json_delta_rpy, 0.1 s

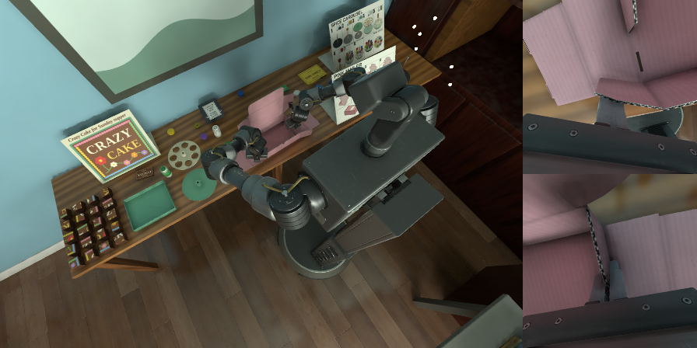R 571 -167 18, 36 -1 -93, -2 -100 0, 3. L 494 130 46, 18 0 -98, -54 -83 -9, 0. Base. Camera -62 404 1219, 36 -19 -91, -58 -81 -6

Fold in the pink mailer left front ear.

{"right": {"grip": 0.04}, "left": {"position": {"x": 11.0, "y": -16.0, "z": -1.9}, "rotation": {"roll": -0.4, "pitch": 1.2, "yaw": 2.1}}}
